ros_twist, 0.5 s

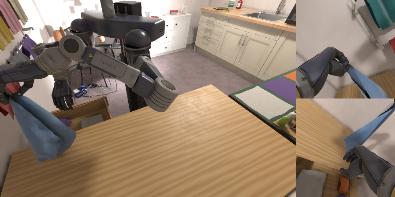R 390 -32 933, 11 13 -98, 64 75 17, 29, tips 15 25 125, 21 69 125, 4 69 125, -13 70 122, -28 72 109. L 558 103 1187, 53 -25 -81, -73 35 -59, 0, tips 15 -43 122, 21 -56 124, 4 -58 124, -13 -56 122, -27 -58 109. Base. Camera 578 621 1449, -60 -44 -67, -57 82 -3

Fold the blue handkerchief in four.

right_twist: {linear: {x: 0.000, y: 0.000, z: 0.000}, angular: {x: 0.00, y: 0.00, z: 0.00}}
right_gripper: {position: 0.029}
right_thumb: {thumb_x: 0.000, thumb_y: 0.000, thumb_z: 0.000}
right_index: {index_x: 0.000, index_y: 0.000, index_z: 0.000}
right_middle: {middle_x: 0.000, middle_y: 0.000, middle_z: 0.000}
right_ring: {ring_x: 0.000, ring_y: 0.000, ring_z: 0.000}
right_little: {little_x: 0.000, little_y: 0.000, little_z: 0.000}
left_twist: {linear: {x: 0.000, y: 0.000, z: 0.000}, angular: {x: 0.00, y: 0.00, z: 0.00}}
left_gripper: {position: 0.000}
left_thumb: {thumb_x: 0.000, thumb_y: 0.000, thumb_z: 0.000}
left_index: {index_x: 0.000, index_y: 0.000, index_z: 0.000}
left_middle: {middle_x: 0.000, middle_y: 0.000, middle_z: 0.000}
left_ring: {ring_x: 0.000, ring_y: 0.000, ring_z: 0.000}
left_little: {little_x: 0.000, little_y: 0.000, little_z: 0.000}
cmd_vel: {linear: {x: 0.000, y: 0.000}, angular: {z: 0.000}}
